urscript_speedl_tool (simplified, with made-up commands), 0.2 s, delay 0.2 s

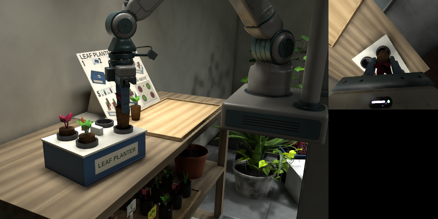R -114 245 862, 0 100 0, 39 0 -92, 40. Base. Camera 404, 0 28 96, 100 -1 0

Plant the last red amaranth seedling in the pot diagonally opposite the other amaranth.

speedl(in_tool([0.000, 0.001, 0.081, 0.00, 0.00, 0.00]), a=5)
rq_move(165)
set_base([0.000, 0.000, 0.00])
